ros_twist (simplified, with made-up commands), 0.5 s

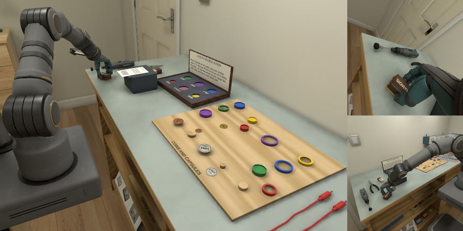R 334 522 20, 1 0 -100, 85 53 0, 29, tips 13 17 104, 18 59 106, 3 59 105. Base. Camera 130 -636 456, 38 78 -50, 90 -44 0

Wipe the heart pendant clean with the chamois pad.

twist: {linear: {x: -0.009, y: -0.007, z: 0.000}, angular: {x: 0.00, y: 0.00, z: 0.00}}
gripper: {position: 0.014}
thumb: {thumb_x: 0.000, thumb_y: 0.000, thumb_z: 0.000}
index: {index_x: 0.000, index_y: 0.000, index_z: 0.000}
middle: {middle_x: 0.000, middle_y: 0.000, middle_z: 0.000}
cmd_vel: {linear: {x: 0.000, y: 0.000}, angular: {z: 0.000}}
